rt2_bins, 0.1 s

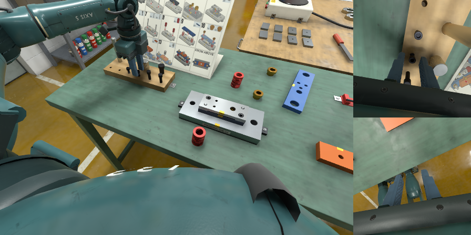R 309 -266 146, 0 0 -100, -23 -97 0, 36. L 496 364 52, 1 1 -100, 100 -1 0, 29. Base. Head 24 52. Camera 98 31 407, 56 25 -79, 41 -91 0

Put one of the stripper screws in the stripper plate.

0 128 128 128 128 128 128 172 128 128 128 128 128 128 255 128 128 128 128 128
